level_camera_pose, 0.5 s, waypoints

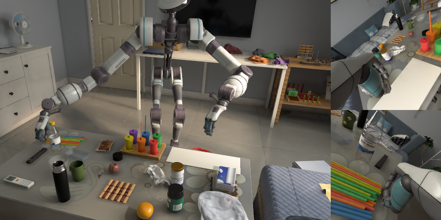R -828 952 1548, -1 100 -7, -19 -7 -98, 0, tips 24 45 133, 27 71 135, 9 54 93. L 298 748 1365, 0 100 0, 60 0 80, 21, tips 21 -37 153, 30 -79 155, 6 -79 155. Camera 967, 1 41 91, 100 -3 0
R293738637499600493481493402000t500500500i500500500m500500500 L574687591500600500560500580021t500500500i500500500m500500500

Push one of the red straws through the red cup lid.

R302739636499600492481492402000m500501500 L574687591500600500560500580022
